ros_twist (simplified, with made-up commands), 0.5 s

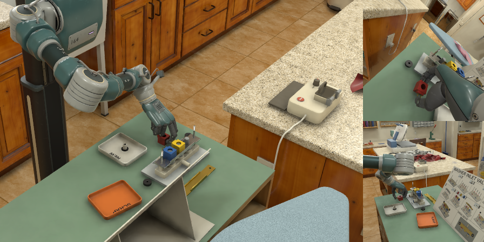R 430 50 876, -1 1 -100, 100 -1 -1, 44, tips 15 16 124, 24 76 126, 6 76 125, -10 42 56, -22 42 51. Base. Camera 1312 -1154 2045, -45 67 -59, 81 59 5

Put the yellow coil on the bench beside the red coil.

twist: {linear: {x: 0.000, y: 0.000, z: 0.025}, angular: {x: 0.00, y: 0.00, z: 0.00}}
gripper: {position: 0.048}
thumb: {thumb_x: 0.000, thumb_y: 0.003, thumb_z: 0.000}
index: {index_x: 0.000, index_y: 0.002, index_z: 0.000}
middle: {middle_x: 0.000, middle_y: 0.002, middle_z: 0.000}
ring: {ring_x: 0.000, ring_y: -0.005, ring_z: 0.015}
little: {little_x: 0.001, little_y: -0.004, little_z: 0.011}
cmd_vel: {linear: {x: 0.000, y: 0.000}, angular: {z: 0.000}}
